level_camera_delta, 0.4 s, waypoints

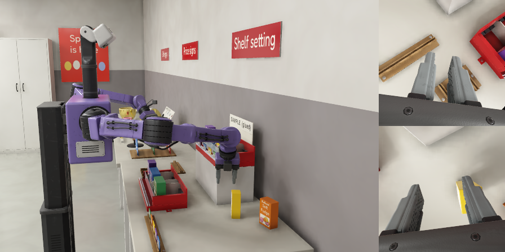R 151 477 1394, 0 94 34, 100 1 -4, 54. L -182 379 2005, 60 71 -37, -52 0 -85, 20. Base. Camera 628, 0 18 98, 100 0 0

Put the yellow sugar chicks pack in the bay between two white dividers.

R541499477496502499500 L500500500 B500500500
